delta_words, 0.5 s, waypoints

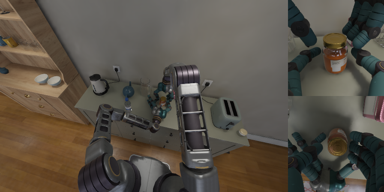R 204 949 722, -1 100 1, 100 1 -10, 77, tips 0 -54 232, 37 50 235, 0 51 234, -37 50 235. L 208 1007 711, 33 16 93, 94 1 -34, 89, tips 0 60 232, 37 -163 208, 0 -57 235, -37 -163 208. Camera 1927, 0 79 62, 100 0 0

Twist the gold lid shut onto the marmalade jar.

R right 1 up 19 near 1 close 1t500500500i500500500m500499500r500501500 L left 6 up 3 near 18 close 1t500501500i500499499m500500500r500499499
